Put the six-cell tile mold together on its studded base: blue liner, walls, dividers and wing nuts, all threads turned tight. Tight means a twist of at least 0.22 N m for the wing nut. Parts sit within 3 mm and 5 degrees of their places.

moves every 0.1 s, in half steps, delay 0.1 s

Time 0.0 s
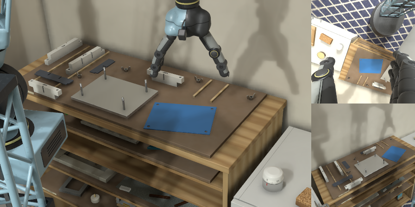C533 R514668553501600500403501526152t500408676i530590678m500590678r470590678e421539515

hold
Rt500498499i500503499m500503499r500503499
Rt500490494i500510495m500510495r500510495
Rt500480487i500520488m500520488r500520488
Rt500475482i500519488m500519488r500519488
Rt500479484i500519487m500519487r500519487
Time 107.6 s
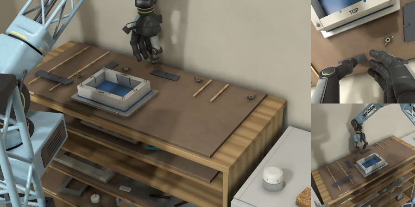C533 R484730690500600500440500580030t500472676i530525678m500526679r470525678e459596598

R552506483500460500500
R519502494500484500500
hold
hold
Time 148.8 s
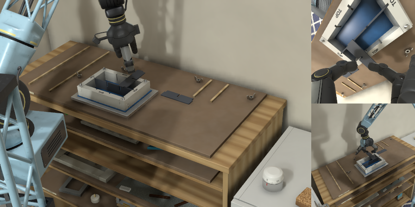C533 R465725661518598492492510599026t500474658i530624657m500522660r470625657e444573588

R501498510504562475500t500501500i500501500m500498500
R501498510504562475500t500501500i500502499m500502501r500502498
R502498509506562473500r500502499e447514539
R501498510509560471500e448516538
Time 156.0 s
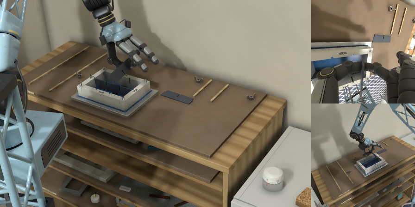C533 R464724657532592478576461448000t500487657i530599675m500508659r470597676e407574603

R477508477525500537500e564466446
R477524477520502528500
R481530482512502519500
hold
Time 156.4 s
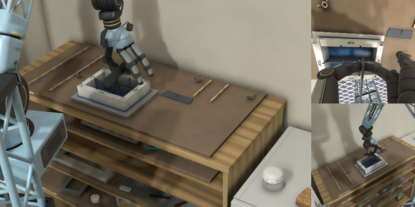C533 R458726652509599494582489444000t500487657i530598675m500508659r470595676e419566592

R497504497501500504500
hold
hold
R506506510501500499500
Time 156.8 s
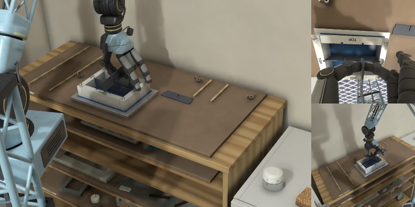C533 R456728651504600496582494444000t500487657i530598676m500508659r470595677e423566591

R510512518503498497500
R514514522504498496500
R514514519503498497500
R508512512
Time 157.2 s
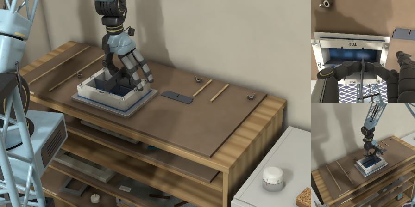C533 R458730654506600498583494444000t500487657i530598676m500508659r470595677e423568593

R502514506
R499510501501500499500
R500506500
R499502499
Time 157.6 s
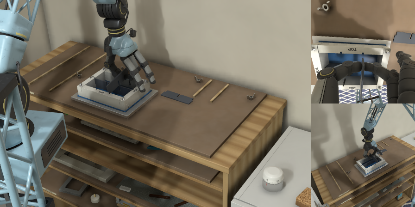C533 R459733656506600499583494445000t500487657i530598676m500508659r470595677e424570595

R499502499
R499502499
hold
R500502500
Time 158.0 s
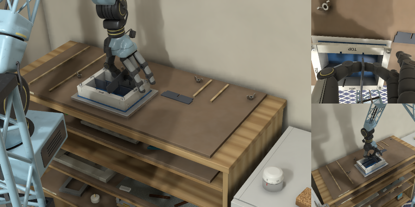C533 R459733655507600499583494445000t500487657i530598676m500508659r470595677e424570596

R501504501
R501506501
R500510500
R501510499
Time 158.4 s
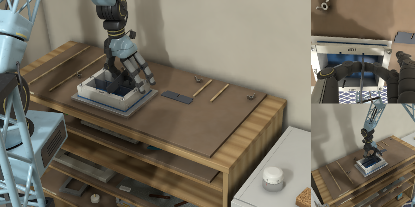C533 R459734656507600499583494445000t500487657i530598676m500508659r470595677e424571596

R500508500
R499504499
R497502497
R500502497
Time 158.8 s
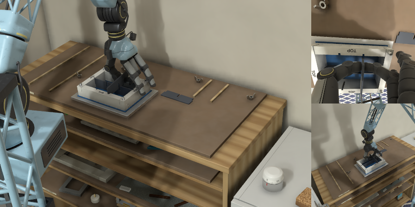C533 R459736656507600499583494445000t500487657i530598676m500508659r470595677e424572597

R503502497
R504502502
R502502506
R498502504
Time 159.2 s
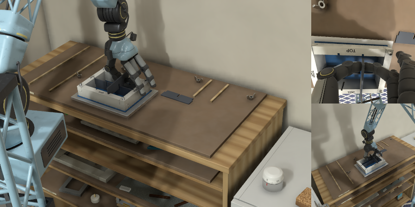C533 R460736655506600499583494445000t500487657i530598676m500508659r470595677e425572597

R496502501
R495502497
R496502493
R499502493
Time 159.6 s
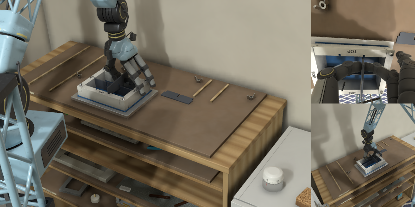C533 R459737656507600499583494445000t500487657i530598676m500508659r470595677e424572598

R502502496
R501504499
hold
R500502500
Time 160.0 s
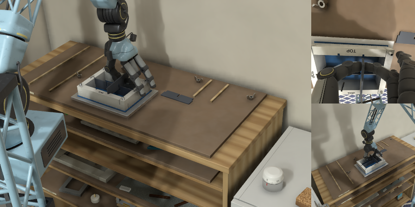C533 R459737655506600499583494445000t500487657i530598676m500508659r470595677e425573598

R500502500
hold
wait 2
R500504500
R500506500501500501500i500499500m500476483
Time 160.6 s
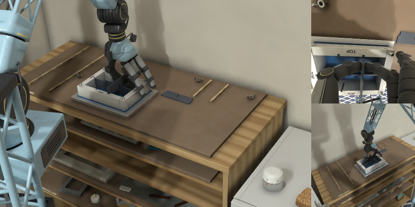C533 R459737656506600499583494445000t500487657i530598676m500508659r470595677e425573598

R499506499
hold
R499502499i500498501
R501504499
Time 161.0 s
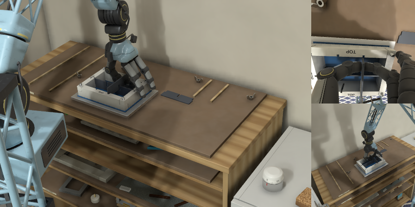C533 R459738656506600499583495445000t500487657i530596676m500508659r470595677e426573598

R504504502
R502504506
hold
R497502500
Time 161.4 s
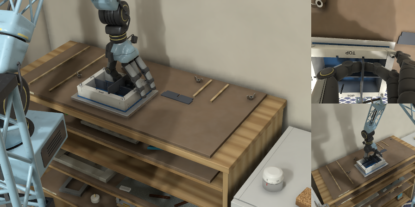C533 R460739656505600499583495445000t500487657i530595677m500508659r470595677e426574599

R496502496
R495504494
R498504494
R499504496
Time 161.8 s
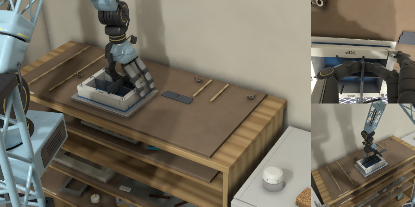C533 R459739656506600499583495445000t500487657i530595677m500508659r470595677e426574599

R501504499
R503504503
R503504503
hold
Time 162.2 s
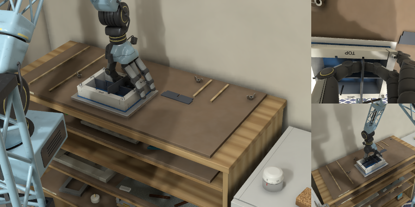C533 R460740656505600499583495445000t500487657i530595677m500508659r470595677e426575599

R499502499
R497504497
hold
R500504500
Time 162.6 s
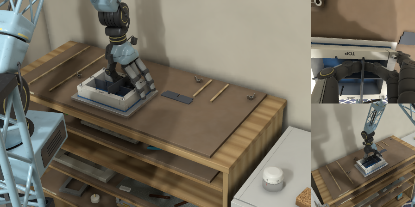C533 R459740656506600499583495445000t500487657i530595677m500508659r470595677e426575599

hold
hold
hold
R500502500
R500504500t500510494m500481487
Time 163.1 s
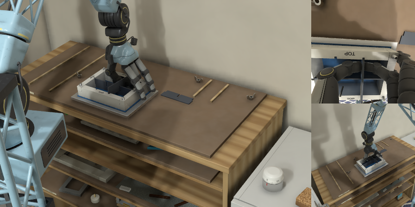C533 R459741656506600499583495445000t500487657i530595677m500508659r470595677e426575600

Rt500503498m500493496
Rt500499500m500499500
Rm500501500
Rt500499500
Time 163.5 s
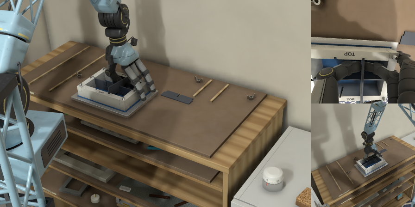C533 R460741656506600499583495445000t500485658i530595677m500509660r470595677e426575600

Rm500500499
Rt500497499m500502499
Rt500494500i500507497m500507500r500507497
Rt500494500i500521488m500508500r500515492
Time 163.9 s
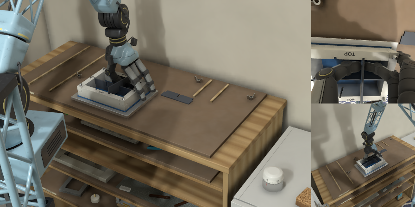C533 R460741656506600499583495445004t500483657i530595676m500511659r470595676e426575600

Rt500497501m500505501r500525484
Rt500501500i500515490r500520486
Ri500510492r500513490
Rt500502500i500509493r500507494
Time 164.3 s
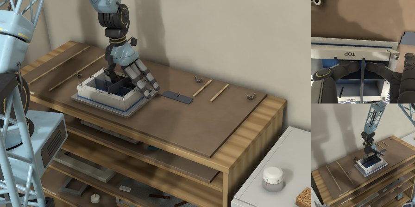C533 R459741656506600499583495445013t500480658i530616664m500517660r470619662e426575600

Ri500507494
hold
R500500500499500501500
R499496499494500502500i500502498r500501499
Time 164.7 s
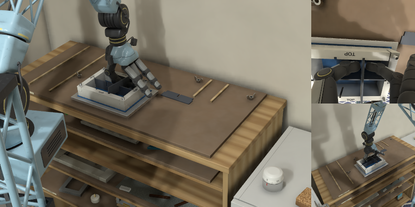C533 R459741656506600499583495445012t500481658i530623659m500517660r470624658e426575600

R499492499491500505500
R499490499491500508500
R500490497491500508500
R500492497490498506500
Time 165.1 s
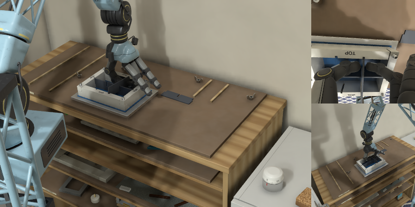C533 R459740655502600493583495445012t500481658i530623659m500517660r470624657e427576600

R497492500491498505500i500503497
R497494500494500505500
hold
R501500499500500500500
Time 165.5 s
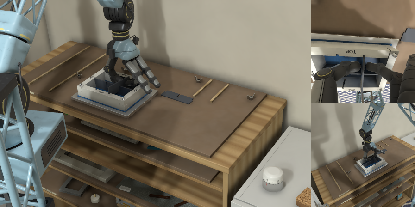C533 R459738655498599488584495445012t500481658i530623659m500517660r470625657e429577600

R500500500t500501500i500502498m500498500
Rt500505500m500495500
Rm500495500
Rt500504500m500495500
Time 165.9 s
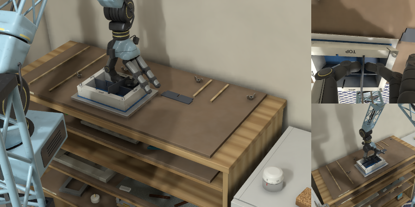C533 R459738655498599488584495446007t500484658i530622660m500514660r470625657e429577600

Rt500504500m500495500
Rt500504500m500495500
Rt500501499m500495497r500499501
Rt500506495i500499500m500486491r500494505
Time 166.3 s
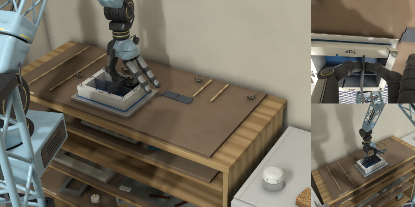C533 R459738655498599488584495446000t500487658i530621660m500510661r470624657e429577600

Rt500512491i500496503m500479484r500493506
Rt500513491i500493505m500478484r500492506
Rt500514492i500494504m500477485r500492506
Ri500497502r500492506
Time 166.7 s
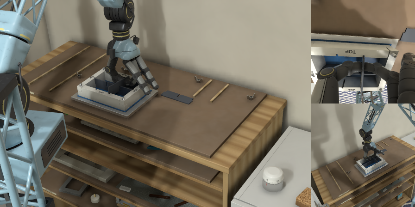C533 R459738655498599488584495446000t500487657i530611668m500508659r470617663e429577600

Ri500499500r500492505
Rr500492505
Rr500492505
Ri500504497r500492505
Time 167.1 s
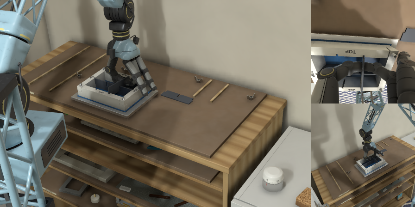C533 R459738655498599488584495446000t500488657i530603673m500508659r470607670e429577600

R500496500503500497500r500492505
R501490501507500493500
R501486501510500494500
R500488500510500494500
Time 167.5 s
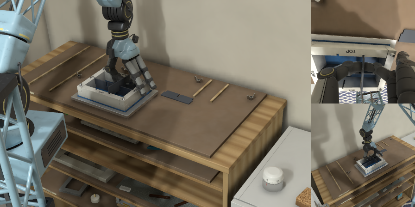C533 R459737655501600492584494445000t500488657i530602674m500508659r470599675e428576600

R501488501510500494500
R501488501507500493500
R500492500504500496500
hold
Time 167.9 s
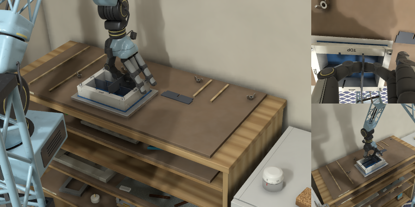C533 R459735656506600498583494445000t500488657i530602674m500508659r470598675e425572597

hold
R499504499
R499508499
R501508499
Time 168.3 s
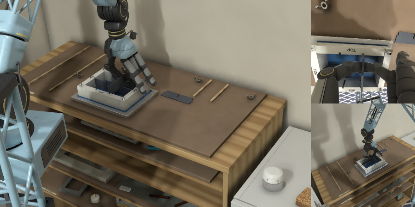C533 R459735656506600498583494445000t500488657i530602674m500508659r470598675e424572597

R503504500
R501502501
R501504501
R500504500
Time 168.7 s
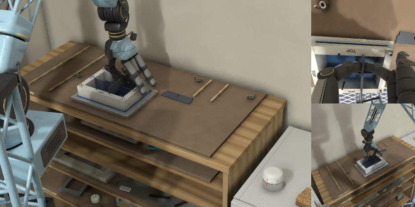C533 R460736656506600498583494445000t500488657i530602674m500508659r470598675e425572597

R499504499
R499504499
R499506499
R501506499
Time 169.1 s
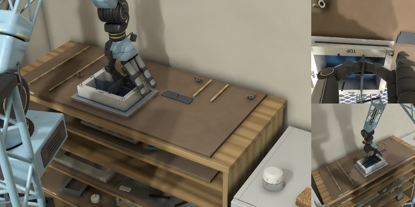C533 R459737656506600498583494445000t500488657i530602674m500508659r470598675e425573598

R501504499
R501504501
hold
R500502500
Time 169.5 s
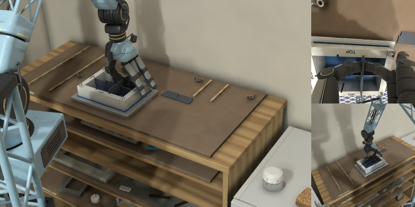C533 R460738656506600498583494445000t500488657i530602674m500508659r470598675e425573598

R500502500
R500506500
R500512500
R500512500
